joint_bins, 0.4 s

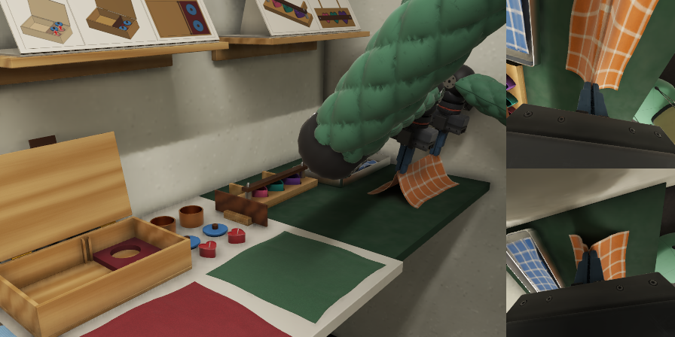R joints 7 20 5 101 23 -97 78, 707 -449 90, 21 4 -98, -96 -19 -22, 2. L joints 43 2 -74 85 29 -94 -6, 665 -242 90, 21 4 -98, -96 -20 -22, 3. Torso joints 915. Camera -91 787 475, 77 -57 -30, -60 -80 -2

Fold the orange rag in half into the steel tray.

135 124 139 144 137 143 125 0 146 130 121 144 106 116 136 12 127
